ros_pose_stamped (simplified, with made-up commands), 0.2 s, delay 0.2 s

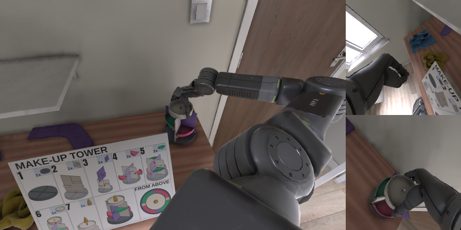R 339 -505 183, 5 8 -100, 93 -38 1, 96, tips 14 -17 121, 21 109 123, 4 106 125, -12 101 122, -28 100 105. L 409 75 384, 0 0 -100, -52 -85 0, 0, tips 13 -40 123, 23 -46 124, 7 -50 125, -10 -41 61, -21 -40 55. Base. Head -52 45. Camera 41 -65 675, 43 -56 -71, -79 -61 0
right_pose: {position: {x: 0.3392, y: -0.5054, z: 0.1826}, orientation: {x: -0.829, y: -0.558, z: -0.041, w: 0.020}}
right_gripper: {position: 0.0960}
right_thumb: {thumb_x: 0.0141, thumb_y: -0.0170, thumb_z: 0.1211}
right_index: {index_x: 0.0205, index_y: 0.1092, index_z: 0.1228}
right_middle: {middle_x: 0.0041, middle_y: 0.1059, middle_z: 0.1255}
right_ring: {ring_x: -0.0119, ring_y: 0.1012, ring_z: 0.1218}
right_little: {little_x: -0.0281, little_y: 0.0998, little_z: 0.1046}
left_pose: {position: {x: 0.4091, y: 0.0746, z: 0.3838}, orientation: {x: 0.963, y: -0.270, z: 0.001, w: 0.002}}
left_gripper: {position: 0.0000}
left_thumb: {thumb_x: 0.0131, thumb_y: -0.0400, thumb_z: 0.1229}
left_index: {index_x: 0.0230, index_y: -0.0465, index_z: 0.1244}
left_middle: {middle_x: 0.0066, middle_y: -0.0500, middle_z: 0.1249}
left_ring: {ring_x: -0.0095, ring_y: -0.0415, ring_z: 0.0605}
left_little: {little_x: -0.0210, little_y: -0.0399, little_z: 0.0548}
base: {forward: 0.0000, left: 0.0000, turn_left: 0.000}
head: {pan: -0.910, tilt: 0.790}

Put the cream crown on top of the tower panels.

right_pose: {position: {x: 0.3385, y: -0.5067, z: 0.1820}, orientation: {x: -0.828, y: -0.558, z: -0.038, w: 0.023}}
right_gripper: {position: 0.0937}
right_thumb: {thumb_x: 0.0151, thumb_y: 0.0100, thumb_z: 0.1261}
right_index: {index_x: 0.0205, index_y: 0.0922, index_z: 0.1278}
right_middle: {middle_x: 0.0041, middle_y: 0.0969, middle_z: 0.1265}
right_ring: {ring_x: -0.0119, ring_y: 0.0983, ring_z: 0.1218}
right_little: {little_x: -0.0281, little_y: 0.0997, little_z: 0.1047}
left_pose: {position: {x: 0.4100, y: 0.0734, z: 0.3837}, orientation: {x: 0.963, y: -0.270, z: 0.001, w: 0.002}}
left_gripper: {position: 0.0001}
left_thumb: {thumb_x: 0.0142, thumb_y: -0.0436, thumb_z: 0.1218}
left_index: {index_x: 0.0234, index_y: -0.0486, index_z: 0.1244}
left_middle: {middle_x: 0.0065, middle_y: -0.0488, middle_z: 0.1248}
left_ring: {ring_x: -0.0096, ring_y: -0.0417, ring_z: 0.0603}
left_little: {little_x: -0.0207, little_y: -0.0399, little_z: 0.0547}
base: {forward: 0.0000, left: 0.0001, turn_left: 0.000}
